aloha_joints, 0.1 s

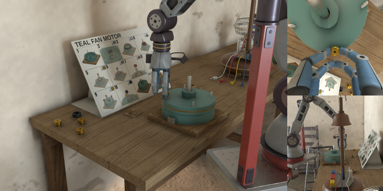R joints -37 18 119 0 42 -119, 679 277 109, 0 1 -100, -91 41 0, 17, tips 19 -17 146, 18 17 146, -18 5 141, -18 -5 142. Torso joints 298. Base. Camera -348 608 530, 90 -23 -38, -25 -97 0
[-0.647, 0.321, 2.073, 0.002, 0.741, -2.078, 0.14, 0.019, -0.017, 0.146, 0.018, 0.017, 0.146, -0.018, 0.005, 0.141, -0.018, -0.005, 0.142, 0.298, 0.000, 0.000, 0.000]

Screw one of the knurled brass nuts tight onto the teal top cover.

[-0.630, 0.326, 2.064, -0.003, 0.745, -1.559, 0.02, 0.019, -0.003, 0.141, 0.018, -0.004, 0.138, -0.018, -0.001, 0.139, -0.018, 0.001, 0.140, 0.298, 0.000, 0.000, 0.000]
